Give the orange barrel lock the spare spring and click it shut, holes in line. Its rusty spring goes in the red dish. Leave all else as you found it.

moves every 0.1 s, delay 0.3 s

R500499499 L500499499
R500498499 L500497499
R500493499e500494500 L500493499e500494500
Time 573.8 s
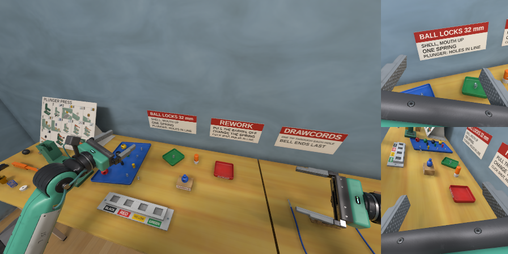C533 R581594312416520551540459582110e616647217 L432583358544507590586527456110e381645249

R500487499e499487500 L500487499e500487499
R500481499e499481500 L499481499e501481499
R499477499e501478501 L499477499e500479501
R499472499e504476503 L500472499e499477505
R500472499e503476503 L500472499e498476505
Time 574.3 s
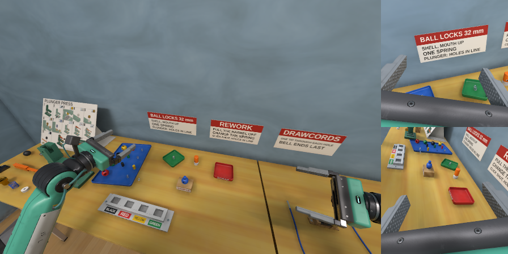C533 R581594312416520551540459582110e616647217 L432583358544507590586527456110e381645250

R500476499e501478501 L500476499e499478502
R500478499e500479500 L500478499e500479500
R500478499e500479500 L500478499e501479500
R500477499e500478501 L500477499e500478500
R500478499e500478501 L500478499e500478500
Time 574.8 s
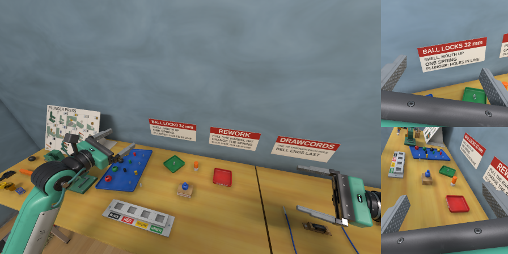C533 R581593312416520551540459582110e617647218 L432581358544507590586527456110e381646251

R500478499e500479500 L499478499e500479500
R500478499e500479500 L499478498e501479500
R499478499e499479500 L500479498e501479499
R499478499e499479500 L500478499e501478499
R500478498e500478500 L500478499e500478500
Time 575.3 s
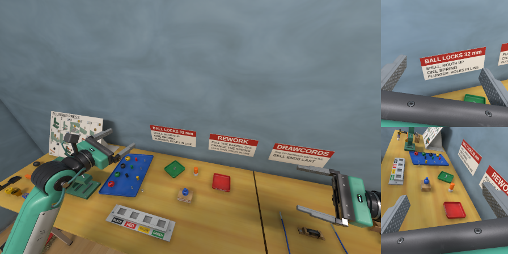C533 R581593312416520551540459582110e617646218 L432581358544507590586527456110e381645251

R500479499e500479500 L500478499e500479500
R500479499e500479500 L500479499e500479500
R500482499e498480499 L500482499e501480497
R500487499e496484497 L499487499e502484495
R500493499 Le502492496
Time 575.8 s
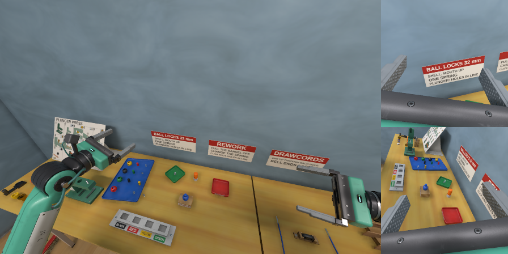C533 R581593312416520551540459582110e617646218 L433581358544507590586527456110e381645251

hold
hold
hold
hold
R495503502499500499500 L504503500499502501500
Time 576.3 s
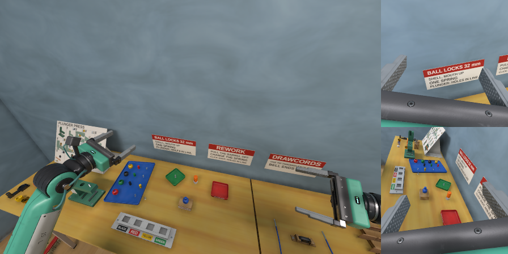C533 R581595312416520551540460582110e616647217 L432584358544507590586527456110e381645249

R490509508498500499500 L510509502498504502500
R483518517497499498500 L517519507497508503500
R477525525495498497500 L524528510495512505500
R472530530493498495500 L529535513493514506500
R471531532493499495500 L531537514493515506500
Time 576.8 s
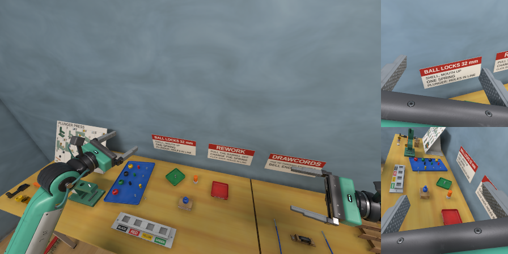C533 R578599316416523550539461584110e616647219 L436587360549511587582528450110e380644250

R470532532493499495500 L532537514493516507500
R470532532493499495500e490504531 L531537513493516507500
R471531533493499495500 L531537513492516507500
R471531533493499496460 L531538513492516507460
R471532534493499495460 L531537514493516507460
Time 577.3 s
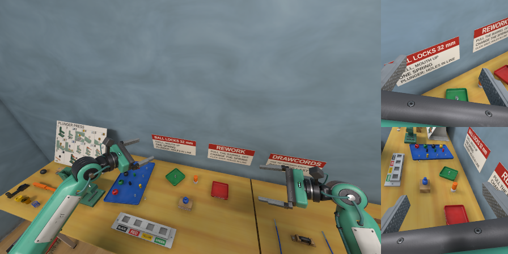C533 R563616333417536543533469589110e614648232 L453607368567527569562529427110e374638260

R470532534493499495460 L531537513493516507460
R471531533493499495460e480501536 L531536513493515507460
R470532532493498496466e477501536 L531537513492515507474
R470532532493498495500e476499535 L530536512492516507500
R470532532493499495500 L529536511493516507500
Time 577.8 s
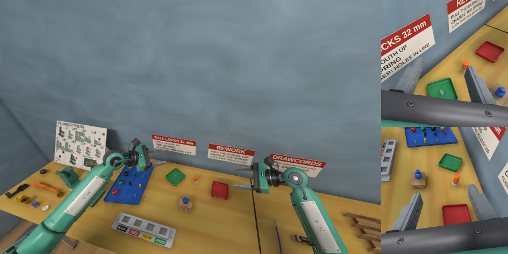C533 R547634351420548535529479593048e607648250 L469627375579544543536524410042e380635277

R470533531493499495500 L530537510493516507500e534500534
R470533530493499495500 L530537509493515507500
R470534529493499495500 L530537508493515507500
R469534527493499495500 L529537506493515507500
R470535522493499496500 L527536503493514507500
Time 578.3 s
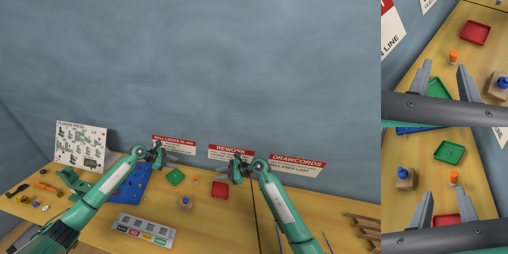C533 R534650366423557527524488596035e597647264 L483645381581557515508515401038e392635291

R472533518494499496500e470492524 L525532500494513506500
R479525511496499497500 L518524498496510505500
R486516505498500498500 L511515497498506503500
R495507501 L505506497499502502500
hold
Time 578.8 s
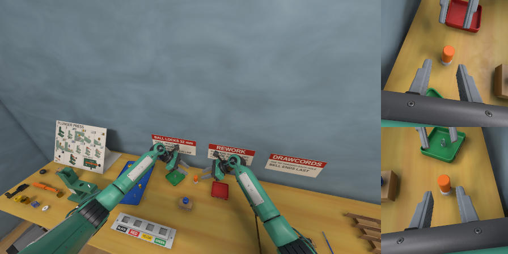C533 R518669378427566517521499598035e583643279 L497664383575565488482502402038e410632306

L500498499500500500500
R500499499
hold
hold
hold
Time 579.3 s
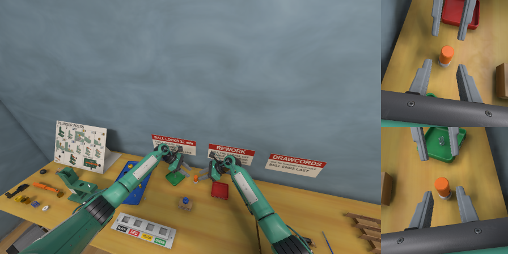C533 R516672380427567517522499598035e580643281 L499667383573567484478500402038e415631309

R501498498 L501499498
R501498498 L501498498
hold
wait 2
R504502497 L503500496
R507507495 L506501494
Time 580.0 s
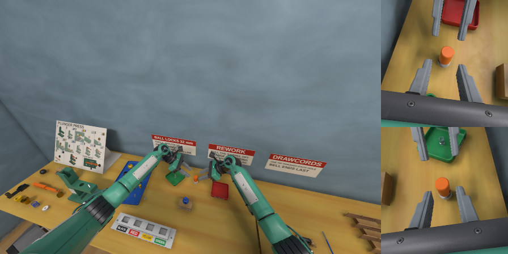C533 R516671379427567517522499598035e580643281 L499667382573567484478500402038e415631309

R499516497 L512507493
R488522501 L517511494
R481522503 L518514495
R481519503 L515512496
R487513502 L511508497
R491509500 L508505497
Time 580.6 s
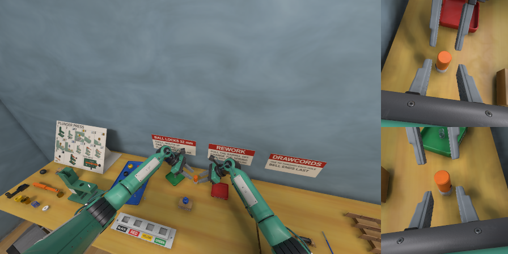C533 R514679379427567516522500598035e577644281 L505670380573567484478500402038e418633308

R496504499 L504502498
hold
hold
R500499499500500500465 L500498499500500500462
hold
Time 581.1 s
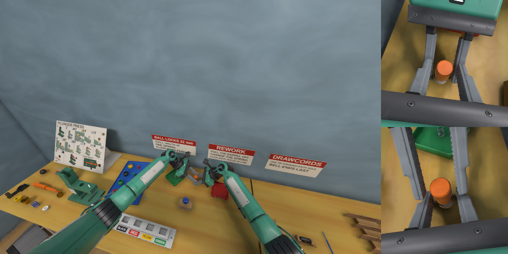C533 R509685380427567516522500598035e574643281 L509674379573567484478500402038e421634308

hold
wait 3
R501500500 L500496499
R501501500 L500493499
R501503499 L500490499
R501505499 L501486498e502499502
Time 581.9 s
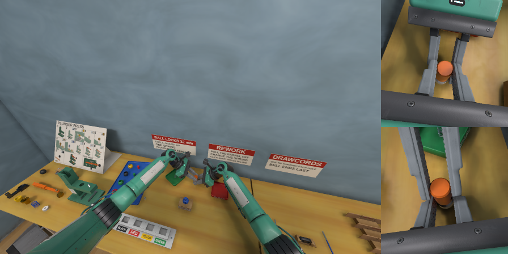C533 R509685380427567516522499598025e574643282 L509674379573567484479500402023e421634308

L501480498e501498503
L500473499e499495504
R500502499 L494471500
L486474502
R500500499 L472481505
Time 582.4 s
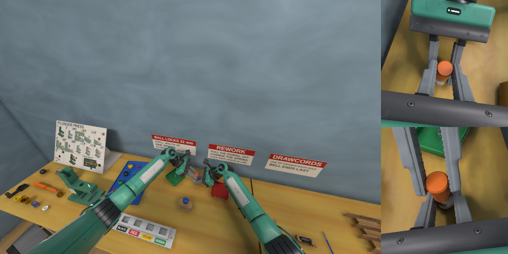C533 R509685380427566517522499598025e574643282 L509667379573567484478500402023e420633309

R500499499 L463489507
L467495506
L478499504
L490500501
hold
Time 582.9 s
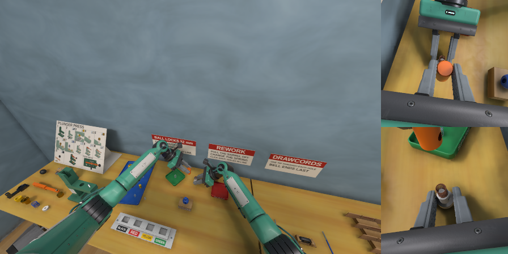C533 R509685380428567516522500598025e574643282 L496659382573567484478500402023e411630309

hold
hold
hold
R500499499500500500510
R500499499500500500509
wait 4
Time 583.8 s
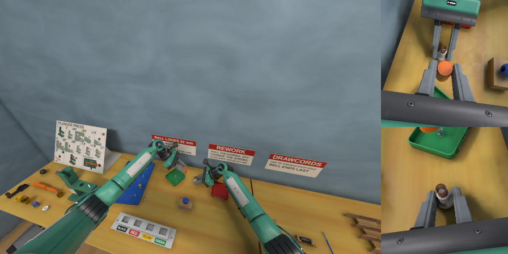C533 R509685380428567516522500598025e574643282 L493660383573567484478500402023e410629309

R501498499
R501494499
R501490498e498499502
R501484498e499499502
R500480498e501498503
R501481499e502497505
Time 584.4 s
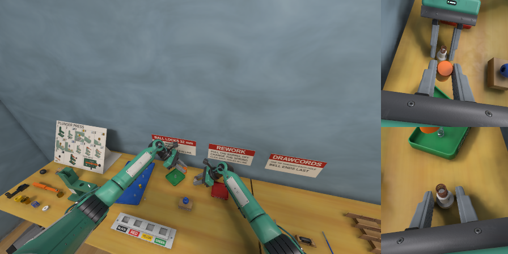C533 R509684380428567516522500598034e574643282 L493660383573567484478500402023e410629309

R501487499
R501493499
hold
hold
R500499499500500500467
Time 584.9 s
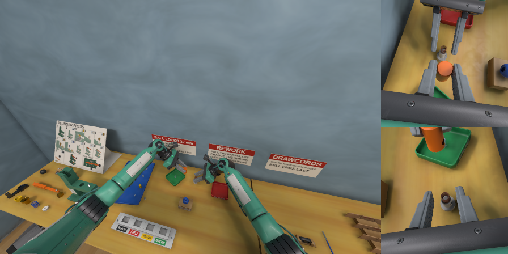C533 R509676380427567516522500598034e575643282 L493660383573567484478500402023e410629309

hold
hold
hold
hold
hold
